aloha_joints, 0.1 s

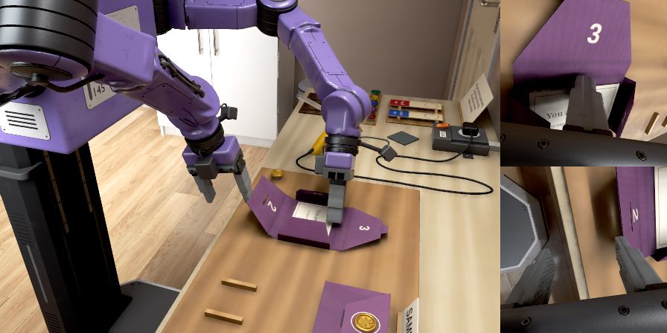R joints 116 25 52 130 63 53 -1, 360 -25 69, 19 21 -96, 98 3 20, 70. L joints 90 25 67 79 101 52 29, 563 18 32, 5 -47 -88, 1 -88 47, 0. Torso joints 685. Base. Camera 660 -700 551, -31 81 -50, 94 34 -2
[1.576, 0.441, 1.167, 1.384, 1.771, 0.905, 0.507, 0.00, 2.030, 0.443, 0.913, 2.272, 1.093, 0.927, -0.010, 0.74, 0.685, 0.000, 0.000, 0.000]

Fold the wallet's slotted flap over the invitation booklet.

[1.570, 0.436, 1.163, 1.378, 1.770, 0.904, 0.506, 0.00, 2.055, 0.520, 0.888, 2.253, 0.965, 0.847, 0.008, 0.74, 0.685, 0.000, 0.000, 0.000]
